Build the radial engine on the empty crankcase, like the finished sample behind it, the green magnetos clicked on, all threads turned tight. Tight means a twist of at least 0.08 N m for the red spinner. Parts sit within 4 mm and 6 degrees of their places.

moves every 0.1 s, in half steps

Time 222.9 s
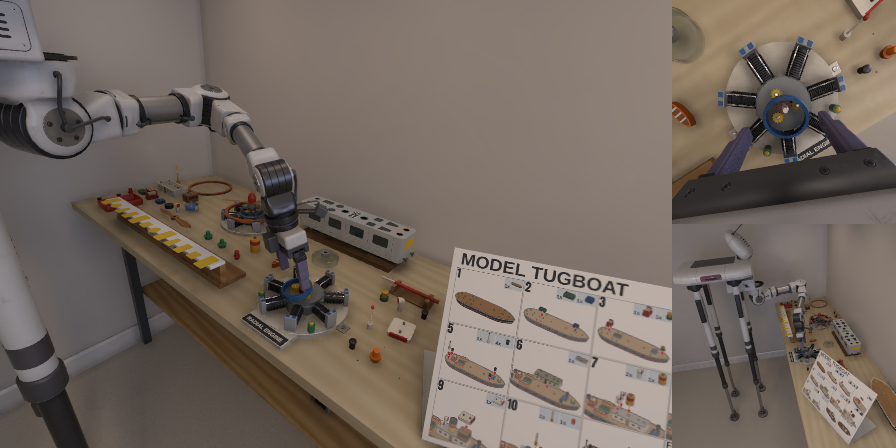C525 R488608403520598503554492416092e422527470

hold
hold
hold
R506512499502500500500
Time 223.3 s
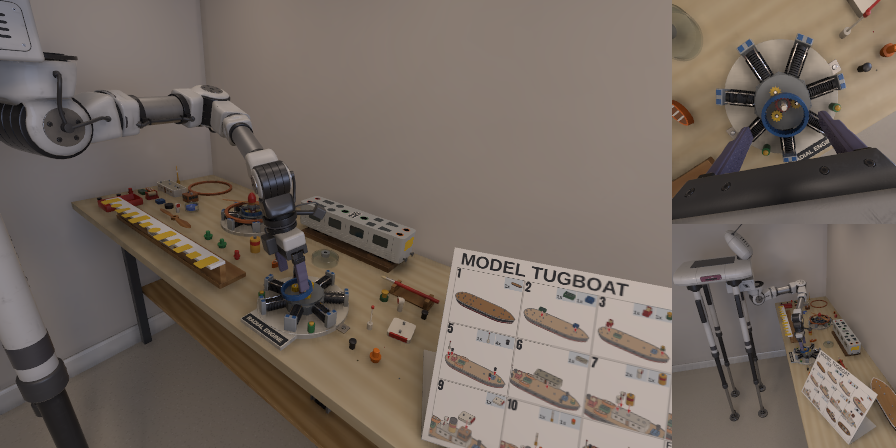C525 R487609402521598504554492416092e422527470

R510522498504500499500
R510526498
R506524501
R504520501
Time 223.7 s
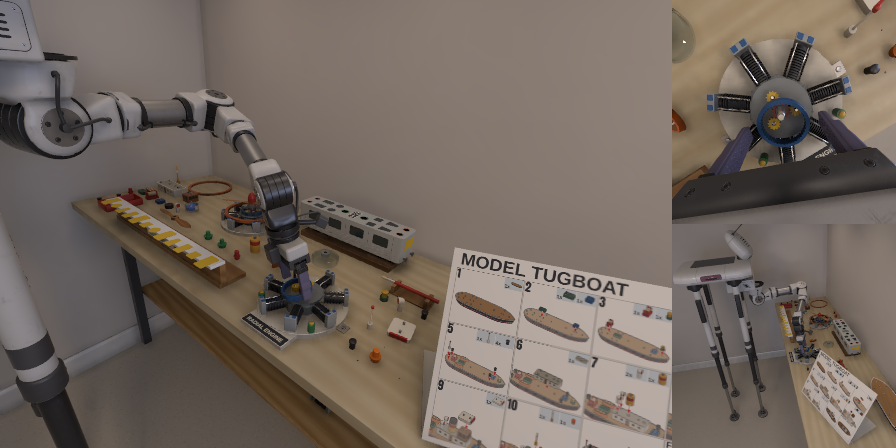C525 R489614402521598505554493416092e425529468

R504514501
R502510500
R500506500
R500502500
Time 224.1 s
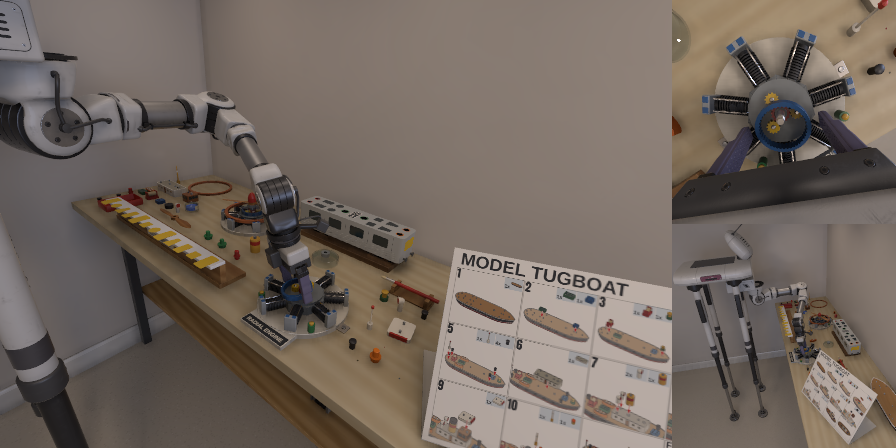C525 R490616402521598505554493416092e426531468

hold
R500500500500500500469
hold
hold
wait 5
